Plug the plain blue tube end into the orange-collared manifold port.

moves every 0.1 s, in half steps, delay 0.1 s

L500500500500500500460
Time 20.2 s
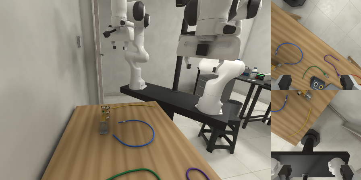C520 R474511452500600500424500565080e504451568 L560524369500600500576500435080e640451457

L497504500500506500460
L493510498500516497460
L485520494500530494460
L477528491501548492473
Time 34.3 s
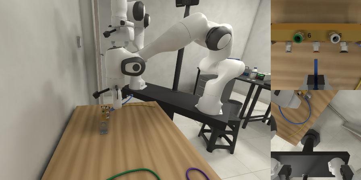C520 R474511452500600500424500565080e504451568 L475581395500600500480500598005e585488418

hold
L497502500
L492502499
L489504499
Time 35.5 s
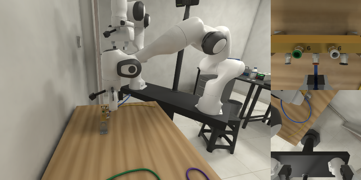C520 R474511452500600500424500565080e504451568 L470583394500600500480500598005e581493418

L485508497
L485508497
L489506499
hold
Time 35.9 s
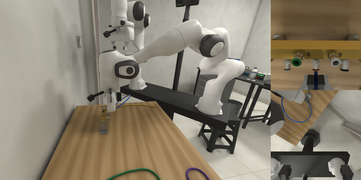C520 R475511452500600500424500565080e504451568 L469584393501600500480500598005e580495418

hold
L497500500
L501498502
L504496502
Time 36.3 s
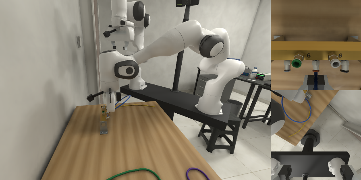C520 R474511452500600500424500565080e504451568 L469584393500600500480500598005e580495418

L507494502
L508494504
hold
L507494502
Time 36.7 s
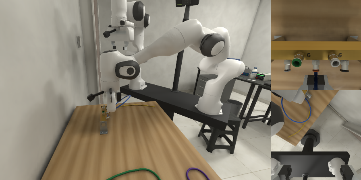C520 R474511452500600500424500565080e504451568 L469584393499600500480500598005e581494418

L507494502
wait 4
L507494502500500497527
L504496502
hold
hold
L503496500
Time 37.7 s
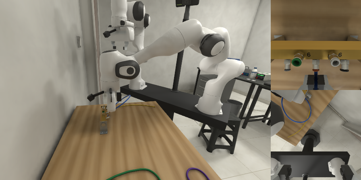C520 R474511452500600500424500565080e504451568 L469584393499600500480500598015e581494418

hold
L500494500
L501484502
L501468502
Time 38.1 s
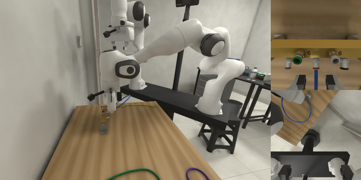C520 R474511452500600500424500565080e504451568 L469583393500600500480500598032e581494418

L506456500
L515440496
L524430491
L532428486
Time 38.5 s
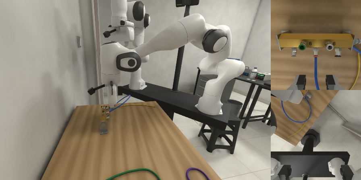C520 R474511452500600500424500565080e504451568 L471572393500600500480500598032e585487419

L540432485
L540438482
L534448484
L522466489
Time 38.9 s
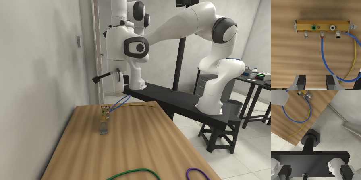C520 R474511452500600500424500565080e504451568 L479559390499600500480500598032e592479420

L515480493
L507490496
hold
hold
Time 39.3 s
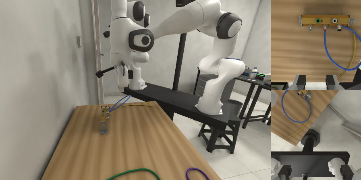C520 R475511452500600500424500565080e504451568 L482553388500600500480500598032e595476421

hold
hold
hold
hold
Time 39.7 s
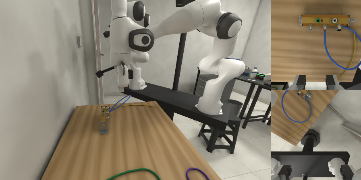C520 R474511452500600500424500565080e504451568 L482553388500600500480500598032e595476421

hold
hold
hold
hold
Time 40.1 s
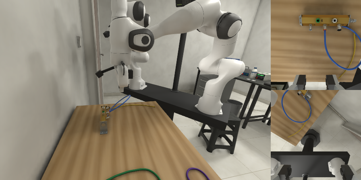C520 R474511452500600500424500565080e504451568 L482553388500600500480500598032e595476421

done
